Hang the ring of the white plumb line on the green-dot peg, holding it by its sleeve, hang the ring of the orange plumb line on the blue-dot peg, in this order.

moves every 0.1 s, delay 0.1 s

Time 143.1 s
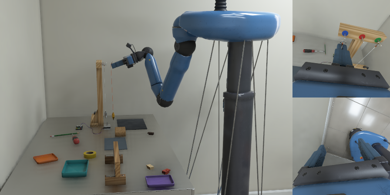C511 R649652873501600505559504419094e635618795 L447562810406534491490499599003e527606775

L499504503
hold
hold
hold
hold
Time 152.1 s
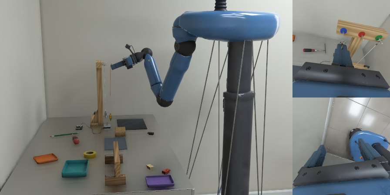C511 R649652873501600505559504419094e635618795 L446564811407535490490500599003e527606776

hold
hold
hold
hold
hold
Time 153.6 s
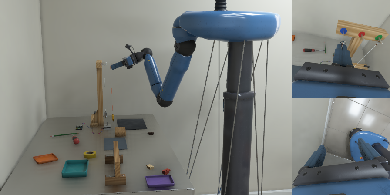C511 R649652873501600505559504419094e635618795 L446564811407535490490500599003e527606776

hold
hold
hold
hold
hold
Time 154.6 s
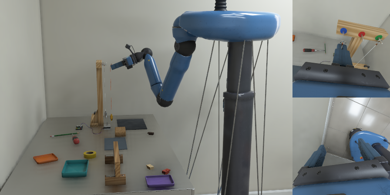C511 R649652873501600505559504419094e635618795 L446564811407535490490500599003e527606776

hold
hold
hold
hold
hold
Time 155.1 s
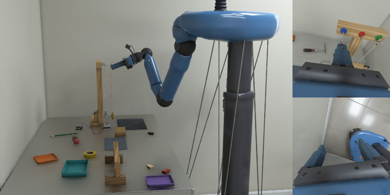C511 R649652873501600505559504419094e635618795 L446564811407535490490500599003e527606776

hold
hold
hold
hold
L499501499
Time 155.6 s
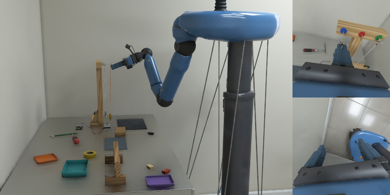C511 R649652873501600505559504419094e635618795 L446564811407535490490500599003e527606776

L497502499
L495503499
L493503499
L491503499
L491503499
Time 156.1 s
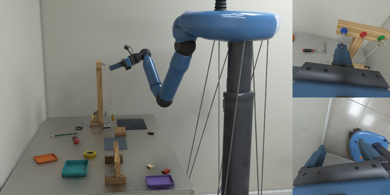C511 R649652873501600505559504419094e635618795 L443565810407535490490500599003e526607775

L491502499
L491500499
L490499499
L490500499
L491500499
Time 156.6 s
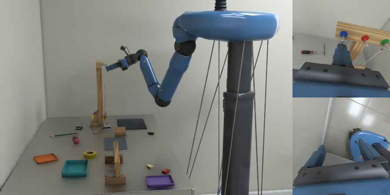C511 R649652873501600505559504419094e635618795 L438566810407535490490500599003e524606774

L492500498
L494500499
L496500500
L498500500
hold
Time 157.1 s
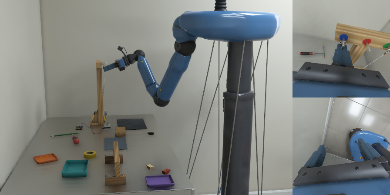C511 R649652873501600505559504419094e635618795 L434566810407535490490500599003e522605774

hold
hold
hold
hold
hold
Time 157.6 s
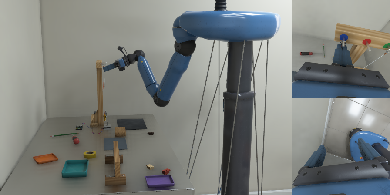C511 R649652873501600505559504419094e635618795 L434566810407535490490500599003e522605774

hold
hold
hold
hold
hold
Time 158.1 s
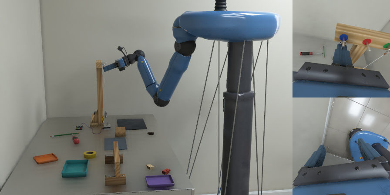C511 R649652873501600505559504419094e635618795 L434566810407535490490500599003e522605774

hold
hold
hold
hold
hold
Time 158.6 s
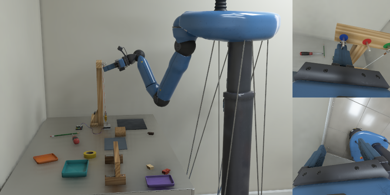C511 R649652873501600505559504419094e635618795 L434566810407535490490500599003e522605774

hold
hold
hold
hold
hold
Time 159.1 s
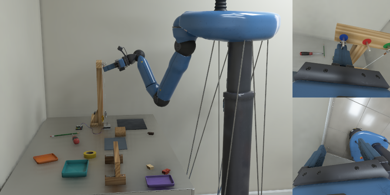C511 R649652873501600505559504419094e635618795 L434566810407535490490500599003e522605774

hold
hold
hold
hold
hold
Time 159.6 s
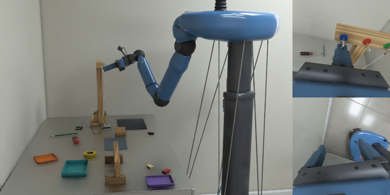C511 R649652873501600505559504419094e635618795 L434566810407535490490500599003e522605774

hold
hold
hold
hold
hold
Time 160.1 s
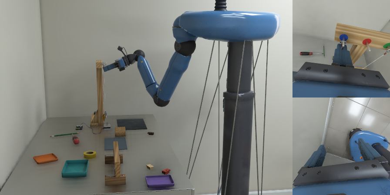C511 R649652873501600505559504419094e635618795 L434566810407535490490500599003e522605774

hold
hold
hold
hold
hold
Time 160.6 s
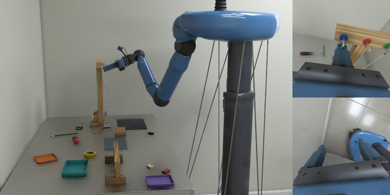C511 R649652873501600505559504419094e635618795 L434566810407535490490500599003e522605774

hold
hold
hold
hold
hold
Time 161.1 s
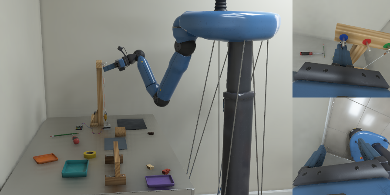C511 R649652873501600505559504419094e635618795 L434566810407535490490500599003e522605774

hold
hold
hold
hold
hold
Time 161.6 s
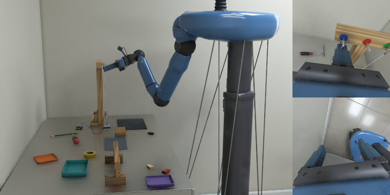C511 R649652873501600505559504419094e635618795 L434566810407535490490500599003e522605774

hold
hold
hold
hold
hold
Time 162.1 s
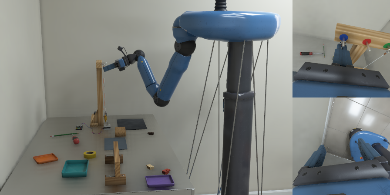C511 R649652873501600505559504419094e635618795 L434566810407535490490500599003e522605774

hold
hold
hold
hold
hold
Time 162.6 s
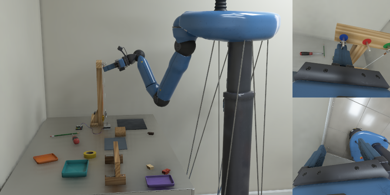C511 R649652873501600505559504419094e635618795 L434566810407535490490500599003e522605774

hold
hold
hold
hold
hold
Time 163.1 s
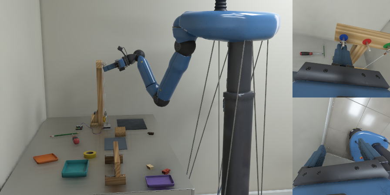C511 R649652873501600505559504419094e635618795 L434566810407535490490500599003e522605774

hold
hold
hold
hold
hold
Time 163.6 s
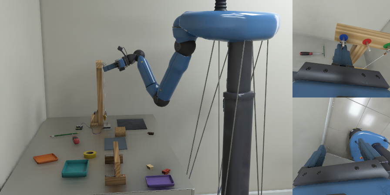C511 R649652873501600505559504419094e635618795 L434566810407535490490500599003e522605774

hold
hold
hold
hold
hold
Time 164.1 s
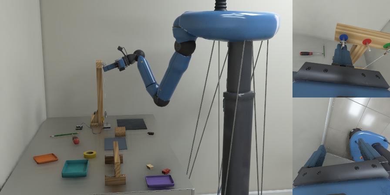C511 R649652873501600505559504419094e635618795 L434566810407535490490500599003e522605774

hold
L500500500500500500527
hold
hold
hold
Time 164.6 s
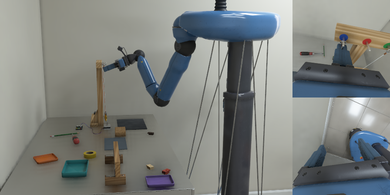C511 R649652873501600505559504419094e635618795 L434567810407535490490500599003e522605774

hold
hold
L501500500
L505500500
L511499501
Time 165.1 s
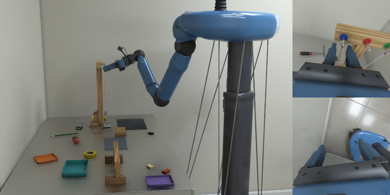C511 R649652873501600505559504419094e635618795 L434567810407535490490500599030e522605774

L519499502
L526500503
L529500503
L527499503
L519500502
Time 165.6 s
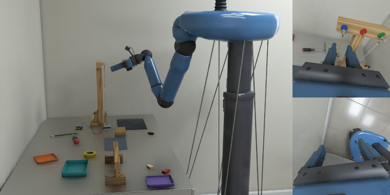C511 R649652873501600505559504419094e635618795 L447566811407535491490500599030e528607774

L511501501
L505500500
hold
hold
hold
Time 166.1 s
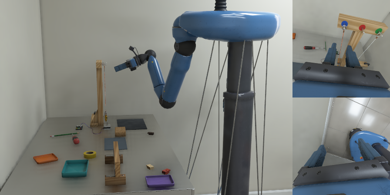C511 R649652873501600505559504419094e635618795 L451567811407535490490500599030e531608774

hold
hold
hold
hold
hold
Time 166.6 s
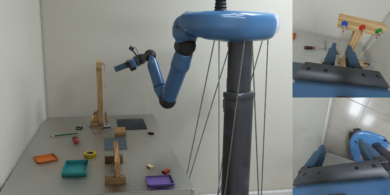C511 R649652873501600505559504419094e635618795 L451567811407535490490500599030e531608774

hold
hold
hold
hold
hold
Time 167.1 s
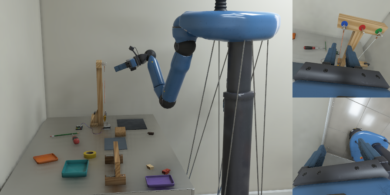C511 R649652873501600505559504419094e635618795 L451567811407535490490500599030e531608774

hold
hold
hold
hold
hold
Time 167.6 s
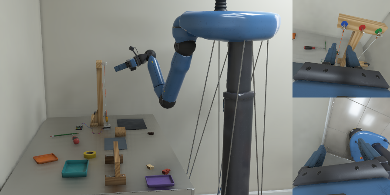C511 R649652873501600505559504419094e635618795 L451567811407535490490500599030e531608774

hold
hold
hold
hold
hold
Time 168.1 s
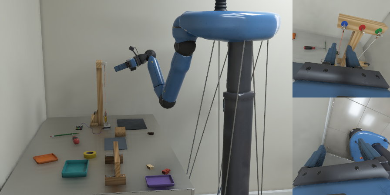C511 R649652873501600505559504419094e635618795 L451567811407535490490500599030e531608774

hold
hold
hold
hold
hold
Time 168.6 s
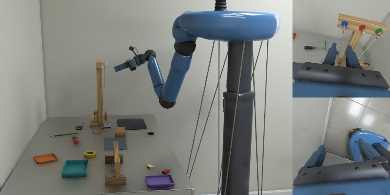C511 R649652873501600505559504419094e635618795 L451567811407535490490500599030e531608774

hold
hold
hold
hold
hold
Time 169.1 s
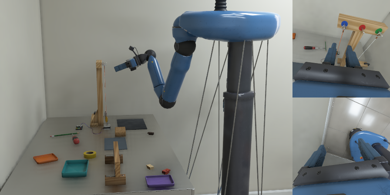C511 R649652873501600505559504419094e635618795 L451567811407535490490500599030e531608774

hold
hold
hold
hold
hold
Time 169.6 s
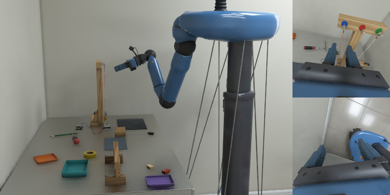C511 R649652873501600505559504419094e635618795 L451567811407535490490500599030e531608774

hold
hold
hold
hold
hold
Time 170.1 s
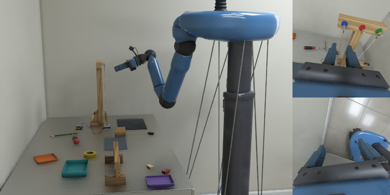C511 R649652873501600505559504419094e635618795 L451567811407535490490500599030e531608774

hold
hold
hold
hold
hold
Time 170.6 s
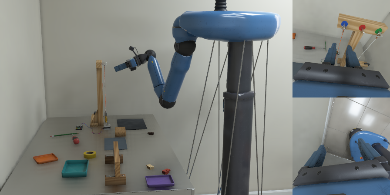C511 R649652873501600505559504419094e635618795 L451567811407535490490500599030e531608774

hold
hold
hold
hold
hold
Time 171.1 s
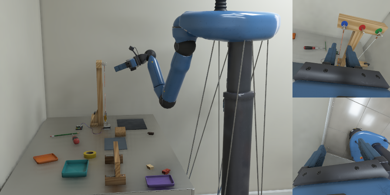C511 R649652873501600505559504419094e635618795 L451567811407535490490500599030e531608774

hold
hold
hold
hold
hold
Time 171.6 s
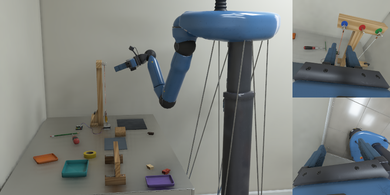C511 R649652873501600505559504419094e635618795 L451567811407535490490500599030e531608774

hold
hold
hold
hold
L500500499500500500494
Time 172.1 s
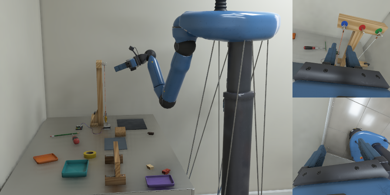C511 R649652873501600505559504419094e635618795 L451567811407535490490500599030e531608774

L500502496500499500500
L500505490
L499510481500499498500
L498515472501499497500
L497519463501498497500
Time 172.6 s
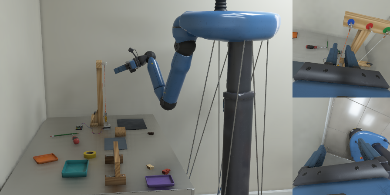C511 R649652874501600505559503419094e635618795 L451570805408537489488500599024e532610770

L496523456501497496500
L494525455501497496500
L491527457501497496500
L485529463501497496500
L477531470501496495500
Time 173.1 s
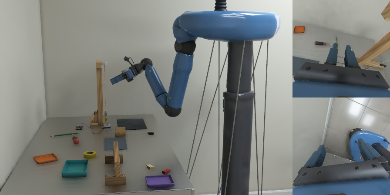C511 R649652873501600505559504419094e635618795 L447584782411544486484499599024e537616753

R500500500 L468533479501496495500
L462535486501497496500
L458536490501497496500
L456536492501497496500
L454535493501497496500
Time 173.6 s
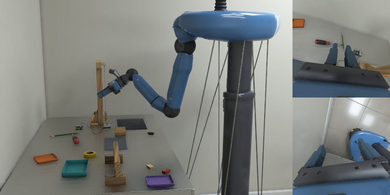C511 R649652873501600505559504419094e635618795 L427603772417552481477499597024e535616748

L455535493501497496500
L455535493501497496500
L455536493501497496500
L455535493502497496500
L456534493501497496500
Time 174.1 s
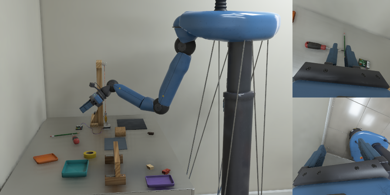C511 R649652873501600505559504419094e635618795 L402624768423559477470499596024e520611751

L459533495501498496500
L463532498501498496500
L468530501501497496500
L473527503501497497500
L480522505501498497500
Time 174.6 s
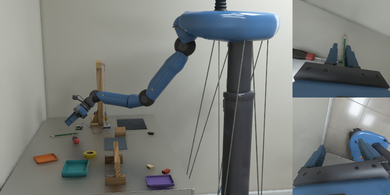C511 R649652873501600505559504419094e635618795 L381642766429565473465500594024e500600755

L486516505501498497500
L491510505
L495505504
L499502502
hold
